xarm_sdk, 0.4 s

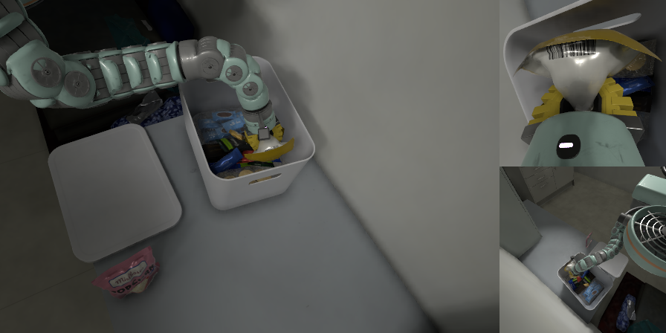R 417 433 652, 37 21 -90, -13 -95 -28, 7. Camera 748 103 1285, -39 35 -85, 48 87 14
arm.set_servo_cartesian([416.7, 433.5, 652.0, -162.8, -18.7, -13.7])
arm.set_gripper_position(73)

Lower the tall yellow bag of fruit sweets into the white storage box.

arm.set_servo_cartesian([332.3, 440.3, 668.0, -162.9, -3.9, -8.8])
arm.set_gripper_position(60)
